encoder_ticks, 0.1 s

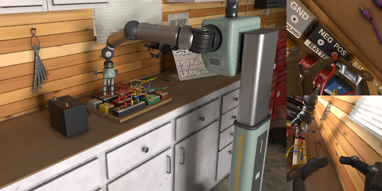R joints 61 49 -66 91 -18 16 122, 709 -78 271, 50 85 -17, 76 -33 56, 20, tips 0 -20 129, 23 102 129, 0 18 131, -23 96 134. L joints 100 23 -129 53 -66 28 -105, 677 306 92, -1 -1 -100, 67 -74 0, 5, tips 0 14 143, 23 -81 144, 0 -9 144, -23 -81 144. Torso joints 834. Base. Camera -686 1364 658, 67 -66 -33, -71 -71 -2
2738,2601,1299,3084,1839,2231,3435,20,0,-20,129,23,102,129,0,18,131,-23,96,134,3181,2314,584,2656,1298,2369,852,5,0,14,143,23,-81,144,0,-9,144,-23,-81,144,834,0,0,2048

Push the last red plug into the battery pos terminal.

2739,2599,1298,3080,1838,2231,3435,20,0,-20,129,23,102,129,0,18,131,-23,101,131,3169,2309,582,2647,1305,2369,851,0,0,-7,133,23,-81,144,0,22,126,-23,-80,144,834,0,0,2048
